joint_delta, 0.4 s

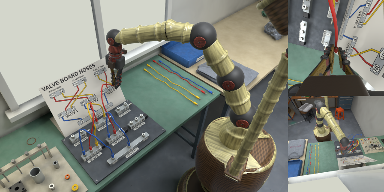R joints -10 29 2 78 4 68 -85, 696 140 195, 3 7 -100, 100 7 4, 12. Torso joints 68. Base. Camera 23 892 1049, 39 -61 -69, -84 -54 -1

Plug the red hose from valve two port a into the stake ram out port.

R473536495445658502488488 B500500500
